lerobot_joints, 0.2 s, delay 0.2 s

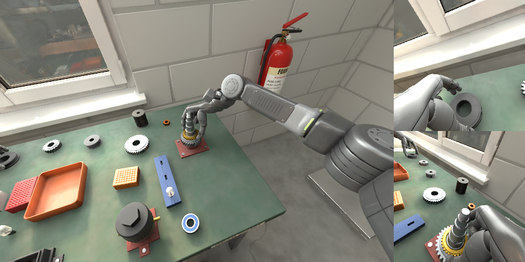R joints 98 6 -84 57 112 -57 -7, 588 123 73, -35 23 -91, 54 84 0, 39, tips 15 9 124, 14 81 125, 6 45 63, -10 43 56, -22 42 51. L joints 86 94 -88 55 111 -41 6, 405 792 26, 19 -18 -96, -68 -74 1, 76, tips 15 -4 126, 24 -95 127, 6 -95 126, -10 -40 65, -21 -39 59. Torso joints 143. Base. Head 10 32. Camera 197 19 478, 69 15 -71, 17 -98 -4
{"right_j1.pos": 97.7, "right_j2.pos": 6.2, "right_j3.pos": -84.0, "right_j4.pos": 56.9, "right_j5.pos": 111.6, "right_j6.pos": -57.5, "right_j7.pos": -7.3, "right_grip.pos": 40, "right_thumb_x.pos": 15.0, "right_thumb_y.pos": 9.4, "right_thumb_z.pos": 124.1, "right_index_x.pos": 14.4, "right_index_y.pos": 80.8, "right_index_z.pos": 125.0, "right_middle_x.pos": 6.3, "right_middle_y.pos": 45.3, "right_middle_z.pos": 62.7, "right_ring_x.pos": -9.9, "right_ring_y.pos": 42.8, "right_ring_z.pos": 56.2, "right_little_x.pos": -21.8, "right_little_y.pos": 41.7, "right_little_z.pos": 50.7, "left_j1.pos": 86.0, "left_j2.pos": 94.4, "left_j3.pos": -87.5, "left_j4.pos": 55.3, "left_j5.pos": 111.1, "left_j6.pos": -40.5, "left_j7.pos": 6.3, "left_grip.pos": 79, "left_thumb_x.pos": 15.1, "left_thumb_y.pos": -3.5, "left_thumb_z.pos": 126.0, "left_index_x.pos": 23.6, "left_index_y.pos": -94.6, "left_index_z.pos": 126.6, "left_middle_x.pos": 6.4, "left_middle_y.pos": -94.8, "left_middle_z.pos": 125.7, "left_ring_x.pos": -10.0, "left_ring_y.pos": -40.1, "left_ring_z.pos": 65.0, "left_little_x.pos": -21.3, "left_little_y.pos": -39.1, "left_little_z.pos": 58.6, "t1.pos": 142.6, "forward.pos": 0.0, "left.pos": 0.0, "turn_left.pos": 0.0, "pan.pos": 10.0, "tilt.pos": 32.0}

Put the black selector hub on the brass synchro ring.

{"right_j1.pos": 97.8, "right_j2.pos": 6.3, "right_j3.pos": -84.0, "right_j4.pos": 56.9, "right_j5.pos": 111.6, "right_j6.pos": -57.5, "right_j7.pos": -7.2, "right_grip.pos": 53, "right_thumb_x.pos": 15.0, "right_thumb_y.pos": 1.4, "right_thumb_z.pos": 124.1, "right_index_x.pos": 14.4, "right_index_y.pos": 91.4, "right_index_z.pos": 125.0, "right_middle_x.pos": 6.3, "right_middle_y.pos": 43.3, "right_middle_z.pos": 69.8, "right_ring_x.pos": -9.9, "right_ring_y.pos": 40.8, "right_ring_z.pos": 62.2, "right_little_x.pos": -20.9, "right_little_y.pos": 39.5, "right_little_z.pos": 57.2, "left_j1.pos": 85.3, "left_j2.pos": 94.1, "left_j3.pos": -88.5, "left_j4.pos": 55.3, "left_j5.pos": 112.2, "left_j6.pos": -39.1, "left_j7.pos": 6.0, "left_grip.pos": 88, "left_thumb_x.pos": 15.2, "left_thumb_y.pos": 3.8, "left_thumb_z.pos": 124.2, "left_index_x.pos": 23.5, "left_index_y.pos": -96.8, "left_index_z.pos": 125.7, "left_middle_x.pos": 6.4, "left_middle_y.pos": -96.1, "left_middle_z.pos": 125.5, "left_ring_x.pos": -10.0, "left_ring_y.pos": -40.1, "left_ring_z.pos": 66.9, "left_little_x.pos": -21.3, "left_little_y.pos": -39.1, "left_little_z.pos": 60.0, "t1.pos": 142.7, "forward.pos": 0.0, "left.pos": 0.0, "turn_left.pos": 0.0, "pan.pos": 10.0, "tilt.pos": 32.0}
